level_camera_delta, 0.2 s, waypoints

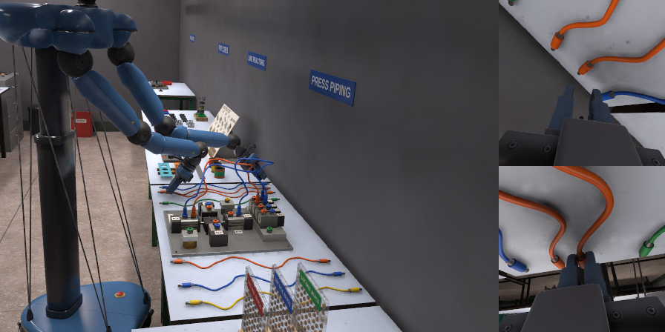R -304 729 1960, -55 83 -12, 23 1 -97, 12. L 107 701 2145, 67 74 0, -52 47 71, 24. Base. Camera 1559, 2 29 96, 100 -7 0

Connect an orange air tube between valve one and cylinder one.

R502494502516500505488 L510505475524512499500 B500500500
